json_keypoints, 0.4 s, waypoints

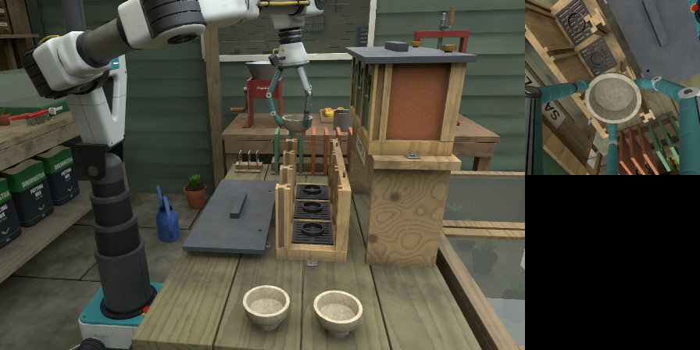R 603 -45 270, 10 -1 -100, -47 88 -5, 72, tips 0 -41 199, 37 22 199, -37 21 199. Base. Camera 607 -1057 500, -10 93 -36, 100 9 -2
{"arm": {"points": [591.6, -43.8, 389.1, 624.8, -85.4, 272.1, 581.2, -4.5, 267.2], "thumb": [0.0, -41.5, 198.6], "index": [37.0, 21.9, 199.2], "middle": [-36.9, 21.5, 199.5]}, "base": [0.0, 0.0, 0.000]}

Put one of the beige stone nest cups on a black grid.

{"arm": {"points": [637.7, 20.3, 337.5, 668.5, -14.4, 220.2, 631.9, 53.4, 216.0], "thumb": [0.0, -23.4, 195.6], "index": [11.9, 7.0, 193.5], "middle": [-11.8, 6.8, 193.9]}}
